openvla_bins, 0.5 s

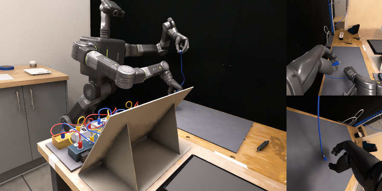R 203 29 1119, -10 99 10, 99 10 -3, 34, tips 14 22 124, 24 71 125, 6 72 126, -10 40 66, -21 39 60. L 247 -290 1122, -15 96 -23, -96 -9 25, 9, tips 13 -32 125, 24 -56 125, 6 -57 125, -10 -43 56, -22 -42 51. Base. Camera 1292, 8 -95 -32

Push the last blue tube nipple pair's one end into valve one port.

128 132 131 128 128 128 90 128 128 128 128 128 128 128 128 128 128 128 128 128 128 128 128 128 128 128 128 128 0 128 128 128 128 128 128 128 128 128 128 128 128 128 128 128 128 128 128
